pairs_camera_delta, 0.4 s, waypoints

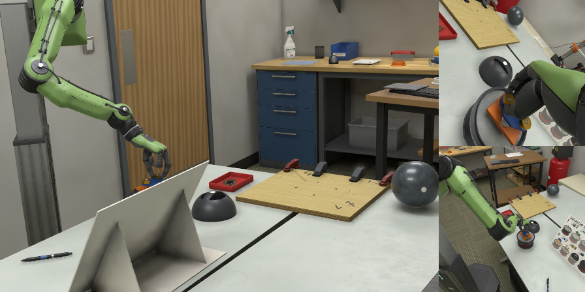R -200 91 1914, 8 99 15, 97 -4 -26, 18, tips 15 30 124, 23 64 125, 6 63 124, -10 40 62. Base. Camera 1446, -5 -97 -25

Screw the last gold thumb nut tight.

position x=+2 y=+0 z=-1 rotation rx=+11.4 ry=+49.8 rz=+13.5 grip=-15 thumb thumb_x=+2 thumb_y=+12 thumb_z=-3 index index_x=-1 index_y=-6 index_z=-2 middle middle_x=+0 middle_y=-3 middle_z=-1 ring ring_x=+0 ring_y=+0 ring_z=-4 | base forward=+0 left=+0 turn_left=+0.0
